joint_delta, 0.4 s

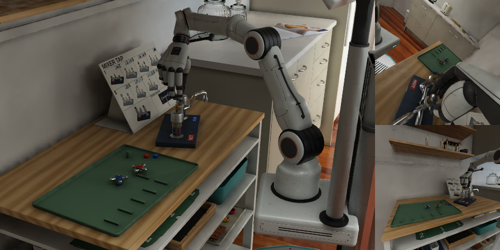R joints 39 28 66 -17 133 -169, 531 -251 163, 0 0 -100, 11 99 0, 22, tips 22 44 176, 34 88 178, 9 85 177, -15 61 79, -31 59 72. Torso joints 296. Base. Camera 106 1601 857, 19 -90 -40, -98 -21 1

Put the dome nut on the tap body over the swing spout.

R499498528523461513485t501512497i499491498m500497499r500500500l501500500
